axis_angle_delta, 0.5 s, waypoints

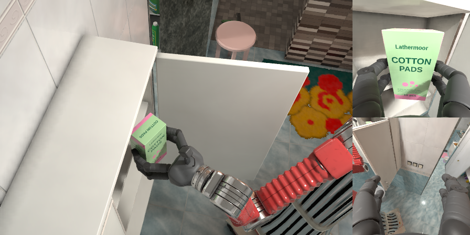R 347 -95 418, 42 77 -48, 90 -43 10, 126, tips 18 -74 147, 18 74 147, -18 74 147, -18 -74 147. L 293 704 319, 94 33 -14, 33 -94 0, 68, tips 18 43 147, 18 -41 147, -18 -42 146, -18 43 147. Camera -82 886 1093, 44 -31 -84, -55 -84 2

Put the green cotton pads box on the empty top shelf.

left position: 5.0 4.9 -0.2; rotation: -0.03 0.01 1.00 0.5; gripper: 5.3; thumb: 0.0 -1.3 -0.1; index: 0.0 2.1 -0.3; middle: 0.0 2.0 -0.3; ring: 0.0 -2.2 -0.3
